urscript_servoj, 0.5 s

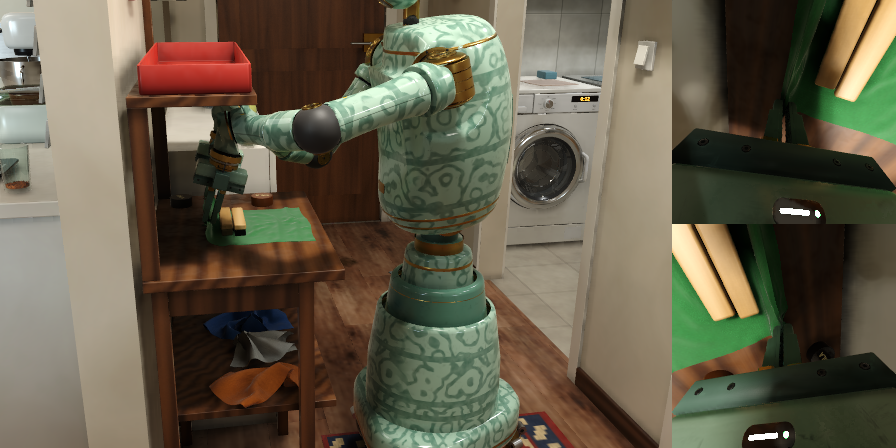R joints 45 -2 -25 91 135 137 64, 573 -97 842, 29 1 -96, 96 0 29, 2. L joints 87 27 -91 91 89 -91 5, 575 106 842, 29 -1 -96, -96 0 -29, 7. Torso joints 269. Base. Camera 567 1635 1324, -17 -93 -31, -98 18 0
servoj([0.7895, -0.0290, -0.4314, 1.5873, 2.3563, 2.3945, 1.1194]) # right
rq_move(250) # right
servoj([1.5121, 0.4631, -1.5799, 1.5890, 1.5514, -1.5899, 0.0911]) # left
rq_move(240) # left
set_torso([0.269])
set_base([0.000, 0.000, 0.0000])

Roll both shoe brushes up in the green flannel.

servoj([0.5947, -0.0175, -0.4494, 1.8451, 2.3230, 2.2075, 1.2263]) # right
rq_move(255) # right
servoj([1.4773, 0.5395, -1.6320, 1.8461, 1.2716, -1.5985, 0.3308]) # left
rq_move(241) # left
